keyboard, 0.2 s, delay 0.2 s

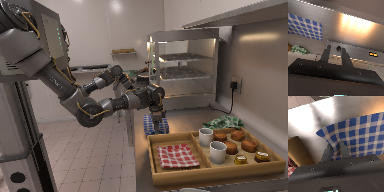R 35 442 798, 0 100 4, -7 -4 100, 26. L -61 334 1099, 59 81 4, -7 0 100, 33. Base. Camera 456, -2 30 95, 100 7 0

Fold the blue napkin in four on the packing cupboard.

R> w4 x10
